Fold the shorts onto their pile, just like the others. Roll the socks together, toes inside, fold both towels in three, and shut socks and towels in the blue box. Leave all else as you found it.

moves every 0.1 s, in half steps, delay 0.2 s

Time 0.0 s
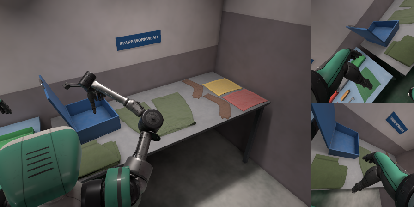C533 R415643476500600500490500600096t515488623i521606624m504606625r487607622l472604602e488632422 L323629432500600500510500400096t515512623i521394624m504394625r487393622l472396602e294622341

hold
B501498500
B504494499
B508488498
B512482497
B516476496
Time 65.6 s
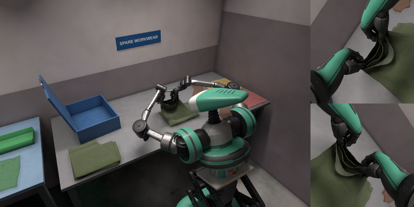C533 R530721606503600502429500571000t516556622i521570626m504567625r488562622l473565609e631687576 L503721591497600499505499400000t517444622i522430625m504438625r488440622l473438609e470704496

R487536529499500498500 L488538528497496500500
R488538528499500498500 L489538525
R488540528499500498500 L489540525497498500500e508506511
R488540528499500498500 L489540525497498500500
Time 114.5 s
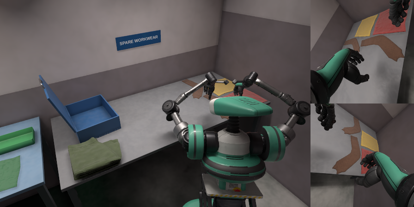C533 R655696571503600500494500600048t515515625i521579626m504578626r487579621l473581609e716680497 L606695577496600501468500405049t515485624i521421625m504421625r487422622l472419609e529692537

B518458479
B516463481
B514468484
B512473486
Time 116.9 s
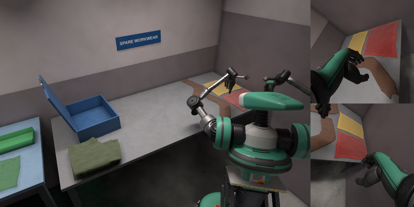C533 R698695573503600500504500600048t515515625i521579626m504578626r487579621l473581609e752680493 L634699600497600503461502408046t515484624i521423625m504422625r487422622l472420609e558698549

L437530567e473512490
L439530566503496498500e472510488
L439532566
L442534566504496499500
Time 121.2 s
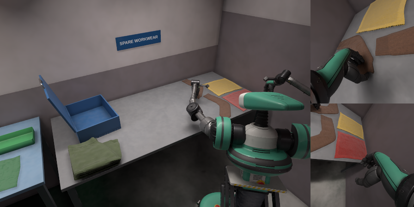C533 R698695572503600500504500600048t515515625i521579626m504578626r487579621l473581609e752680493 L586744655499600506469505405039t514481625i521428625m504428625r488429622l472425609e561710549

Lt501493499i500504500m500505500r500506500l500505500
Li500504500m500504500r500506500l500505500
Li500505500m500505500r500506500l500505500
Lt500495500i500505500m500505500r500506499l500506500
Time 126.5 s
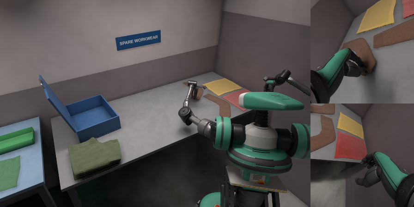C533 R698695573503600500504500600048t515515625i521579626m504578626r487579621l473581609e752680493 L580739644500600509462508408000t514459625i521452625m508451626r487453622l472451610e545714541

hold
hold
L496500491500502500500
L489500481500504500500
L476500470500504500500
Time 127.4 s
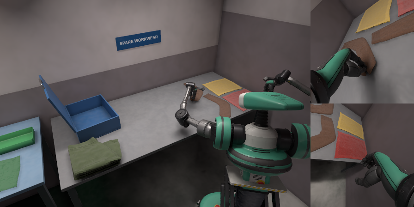C533 R698695573503600500504500600048t515515625i521579626m504578626r487579621l473581609e752680493 L574739637500600510457509410000t514459625i521452625m508451626r487453622l472451610e536715534

L465498451499508498500
L465500451500508500500
L462498451500508500500
L462498451499508498500
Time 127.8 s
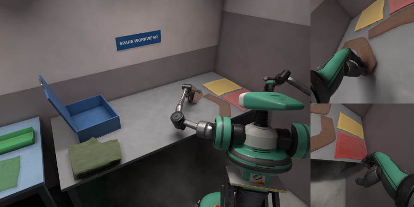C533 R698695573503600500504500600048t515515625i521579626m504578626r487579621l473581609e752680493 L568739628501600509453508412000t514459625i521452625m508451626r487453622l472451610e527714525

L463498452499508498500
L465500451498508501500
L465500451498508501500
L462498451499508498500
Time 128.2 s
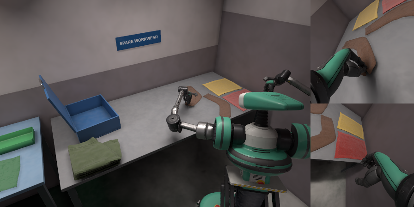C533 R698695573503600500504500600048t515515625i521579626m504578626r487579621l473581609e752680493 L561739618501600509448509415000t514459625i521452625m508451626r487453622l472451610e520710515

L462498451499508498500
L462498451500508500500
L465500451500508500500
L462500451499508498500
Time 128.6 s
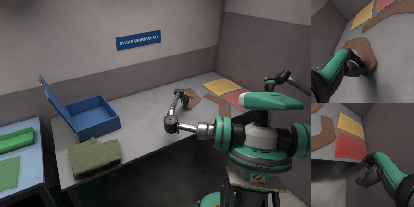C533 R698695573503600500504500600048t515515625i521579626m504578626r487579621l473581609e752680493 L554739608502600509444508418000t514459624i521452625m508451626r487453622l472451610e515702504

L462500451499506498500e490460448
L462500451498506501500e493466449
L462500451498506501500e495470452
L464500450500508500500
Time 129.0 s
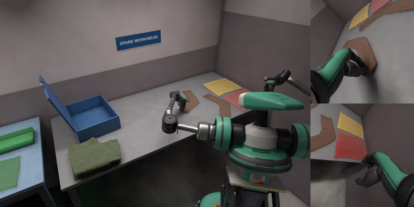C533 R698695573503600500504500600048t515515625i521579626m504578626r487579621l473581609e752681493 L545739597502600509439509421000t514459624i521452625m508451626r487453622l472451610e512693493

L464502450499506498500
L464504450499506498500
L462504451498506501500
L463502452500508500500
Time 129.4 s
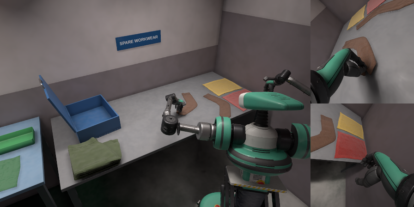C533 R698695573503600500504500600048t515515625i521579626m504578626r487579621l473581609e752680493 L539739588503600509436509423000t514459624i521452625m508451626r487453622l472451610e512688483

L465504454500508500500
L468506459498506501500
L472508464
L477510472497502502500
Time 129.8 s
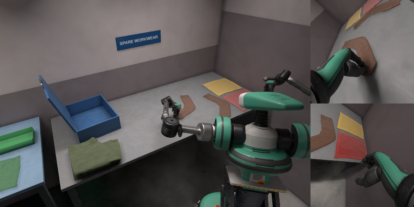C533 R698695573503600500504500600048t515515625i521579626m504578626r487579621l473581609e752680493 L531740577503600509432509427000t514459624i521452625m508451626r487453622l472451610e513685475

L482512478
L491508487
hold
hold
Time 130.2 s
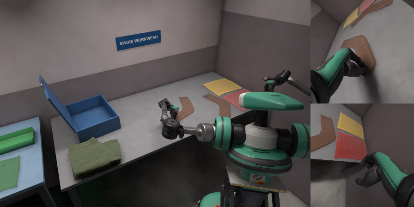C533 R698695573503600500504500600048t515515625i521579626m504578626r487579621l473581609e752680493 L527742573502600508432507427000t514459624i521452625m508451626r487453622l472451610e513685471

hold
L500498500t504472486i498515493m497509494r500497500l499498500
L500496500t502492496i500498500m496495499r499489501l498489501
Lt501516500i501478501m498478500r498474501l498476501
Lt502525502i500473501m500475500r499473500l501474500
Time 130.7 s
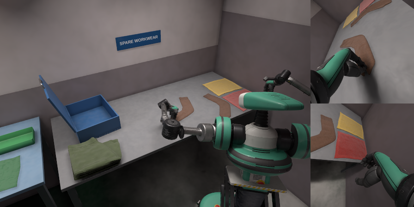C533 R698695573503600500504500600048t515515625i521579626m504578626r487579621l473581609e752680493 L527742573502600507432507427000t513456623i522451625m506450626r487449622l471447610e513685471

Lt501526502m499483500r501482499
L499498498i499488499m499490499r502492499
L495488496l501497499
L493476493
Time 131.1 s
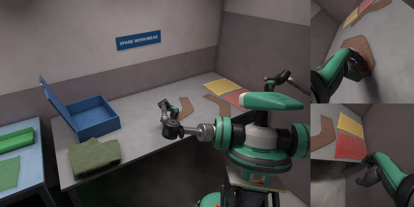C533 R698695573503600500504500600048t515515625i521579626m504578626r487579621l473581609e752680493 L527742573502600507432507427042t515482625i522425626m504426626r487423622l472422610e513685471

L499460491500494500500i500499500
L507448493502488499500l500499500
L519436496503484498500
L531430502505482497500
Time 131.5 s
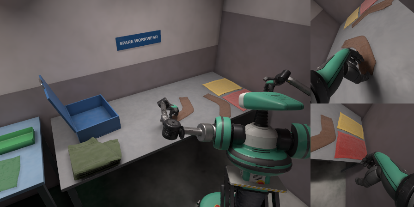C533 R698695573503600500504500600048t515515625i521579626m504578626r487579621l473581609e752680493 L527736572502600508433507426046t515484625i521423625m504423625r488422622l472421609e514683469

L542430507505478497500
L550434511505478497500
L553440512505478497500
L554446510505478497500
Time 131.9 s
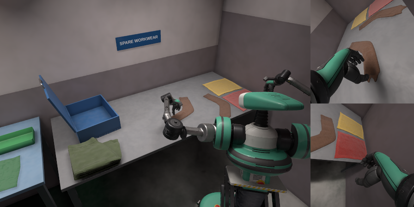C533 R698695573503600500504500600048t515515625i521579626m504578626r487579621l473581609e752680493 L533723572503599511444510418047t515484625i521423625m504423625r488422622l472420609e517678465

L557452511503478498500e520456498
L559454510502478499500e524448503
L560458511502478499500e527444507
L564460511500478497500e523454511
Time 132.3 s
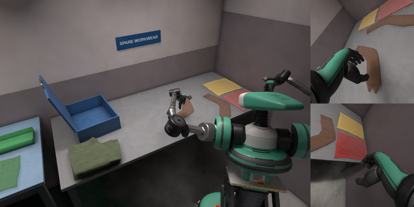C533 R698695573503600500504500600048t515515625i521579626m504578626r487579621l473581609e752680493 L546711575502599513460513409047t515484625i521423625m504423625r488422622l472420609e520669465

L568464513500478497500e515468521
L571466513502478499500e511478526
L569472514502478499500e512476531
L565478512500482500500e512478533
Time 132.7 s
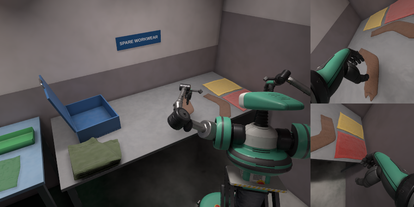C533 R698695573503600500504500600048t515515625i521579626m504578626r487579621l473581609e752680493 L558704577500599514472513405047t515484625i521423625m504423625r488422622l472420609e524661469

L554482510500486500500e512478531
L542490507502488499500e507486524
L522494504
hold
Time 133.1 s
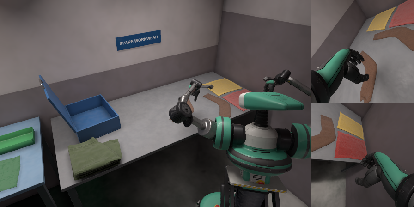C533 R698695573503600500504500600048t515515625i521579626m504578626r487579621l473581609e752680493 L570700580498599513484513402047t515484625i521423625m504423625r488422622l472420609e527657475

hold
hold
hold
L500500500499500498500
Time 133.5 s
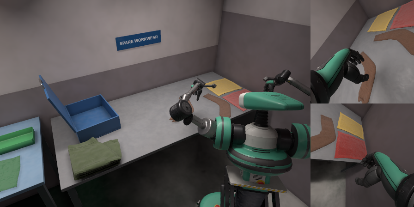C533 R698695573503600500504500600048t515515625i521579626m504578626r487579621l473581609e752680493 L572700580498599514486514402047t515484625i521423625m504423625r488422622l472420609e527657475

L496502498498498497500
L489506498498496494500e487518499
L480512497497492490500e476534500
L478520496496490483500e467548502
L479528498494488477500e463558504
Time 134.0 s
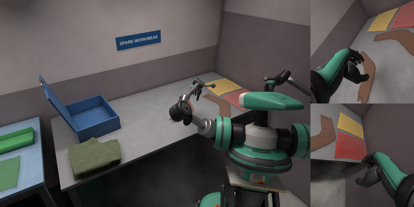C533 R698695573503600500504500600048t515515625i521579626m504578626r487579621l473581609e752680493 L570701580501599513488513402047t515484625i521423625m504423625r488422622l472420609e524660475

L484538499493486476500e460572513
L496548501490488475500e460582523
L514554502487490475500e464590536
L532556504484494474500e472594550
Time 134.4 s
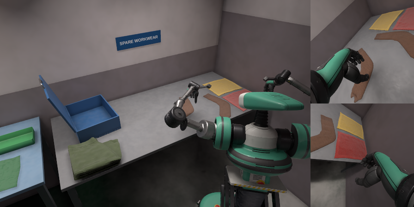C533 R698695573503600500504500600048t515515625i521579626m504578626r487579621l473581609e752680493 L567709579518598509500509400047t515484625i521423625m504423625r488422622l472420609e516674477

L555556508484498477500e480594566
L577552509484504482500e492588582
L595548506485508489500e504574595
L610538503487510495500
